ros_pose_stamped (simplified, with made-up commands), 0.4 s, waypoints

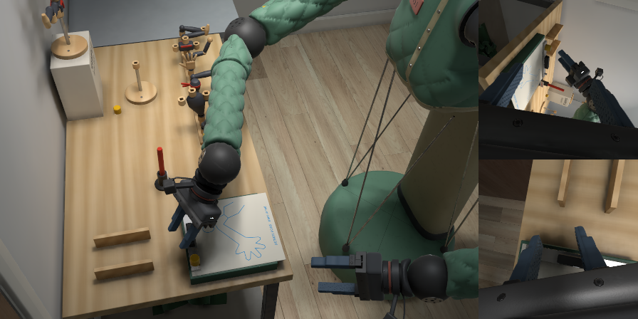R 844 355 98, 50 19 -84, 35 -94 -1, 44. L 580 546 151, 89 -37 -26, 24 -10 97, 88. Base. Camera 855 989 1071, -15 -64 -75, -98 22 1
right_pose: {position: {x: 0.8443, y: 0.3553, z: 0.0982}, orientation: {x: -0.945, y: -0.170, z: -0.274, w: 0.053}}
right_gripper: {position: 0.0437}
left_pose: {position: {x: 0.5803, y: 0.5459, z: 0.1513}, orientation: {x: 0.661, y: 0.440, z: 0.337, w: 0.506}}
left_gripper: {position: 0.0880}
base: {forward: 0.0000, left: 0.0000, turn_left: 0.000}

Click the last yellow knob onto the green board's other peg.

right_pose: {position: {x: 0.8929, y: 0.2677, z: 0.1247}, orientation: {x: -0.955, y: -0.105, z: -0.276, w: 0.031}}
left_pose: {position: {x: 0.5810, y: 0.5459, z: 0.1506}, orientation: {x: 0.661, y: 0.440, z: 0.337, w: 0.506}}
base: {forward: 0.0001, left: -0.0002, turn_left: 0.001}
